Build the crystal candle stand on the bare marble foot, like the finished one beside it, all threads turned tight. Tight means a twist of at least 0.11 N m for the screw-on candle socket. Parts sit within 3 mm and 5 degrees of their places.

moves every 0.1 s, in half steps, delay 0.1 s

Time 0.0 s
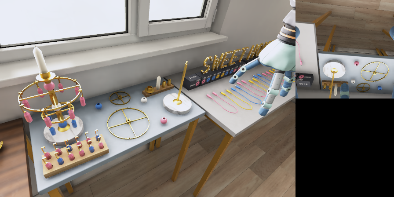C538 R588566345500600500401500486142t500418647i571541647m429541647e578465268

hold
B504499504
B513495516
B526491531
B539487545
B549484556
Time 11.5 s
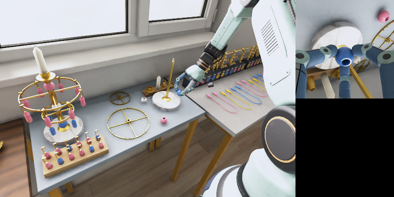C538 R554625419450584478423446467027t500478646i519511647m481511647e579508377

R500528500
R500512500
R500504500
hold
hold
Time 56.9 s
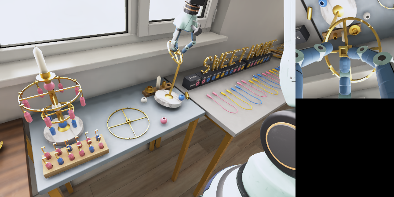C538 R541568426487599510403485518019t500468647i511507645m493504644e566474341

R499504502
R496506499
R494506498
R494506498
R492508497
R489508495
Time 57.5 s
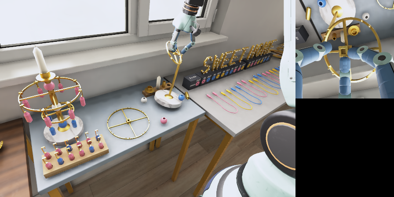C538 R539568425487599510403485518019t500468647i511507645m494504644e566474341

R487508494
R487508494
R489510495
R488510496
R488510496
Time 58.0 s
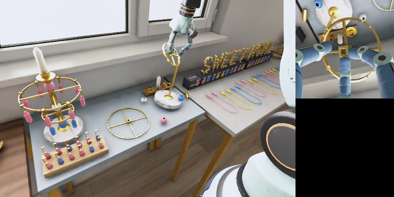C538 R536570423487599510403486518020t500468647i511508645m494504644e565474340

R488510496
R489508498
R491508499
R493508500
R494504501
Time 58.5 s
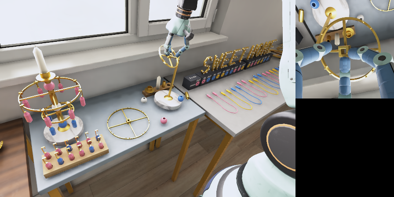C538 R533572422487599510403486518020t500468647i511508645m494504644e564474340

R496502499
R497502501
hold
hold
hold
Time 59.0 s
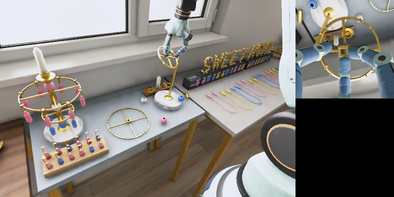C538 R532572421487599510403486518020t500468647i511508645m493504644e563474340

R499504502
R496506502
R493508503
R493508503
R493508503
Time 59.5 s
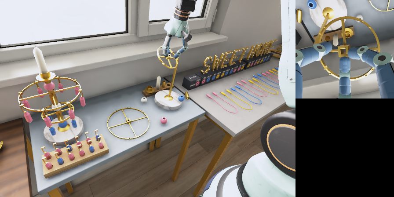C538 R531573421487599510403486518020t500468647i511508645m494504644e563474340

R491510503
R491510503
R491512503
R492512504
R492510504
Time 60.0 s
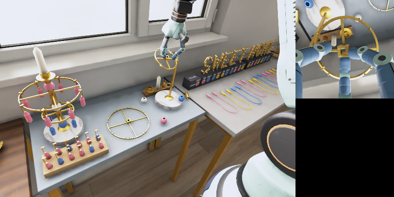C538 R529575422487599510403486518019t500468647i511508645m494504644e562475342

R492508504
R494508505
R495508504
R496506502
hold
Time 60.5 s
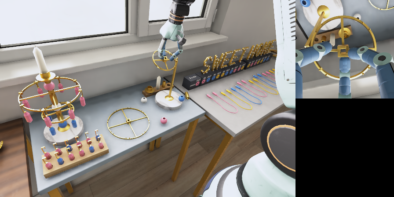C538 R527577423487599510403486518020t500468647i511508645m494504644e561476343

R499504502
hold
hold
hold
Rt500503502
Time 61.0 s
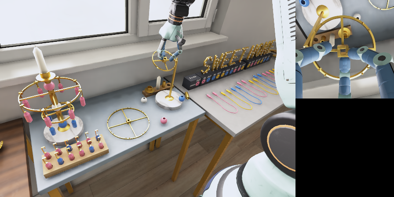C538 R527577423487599510403486518019t500468647i511508645m493504644e561476343

hold
hold
Rt500503501
Rt500503501
Rt500503501
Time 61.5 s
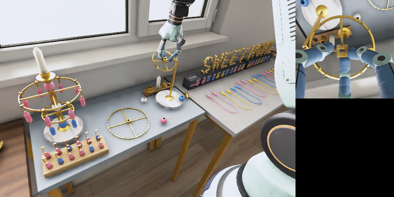C538 R527577423487599510403486518016t500472649i510507645m493504644e561476343

Rt500505500
Rt500506500
Rt500506499
Rt500507499
Rt500509498
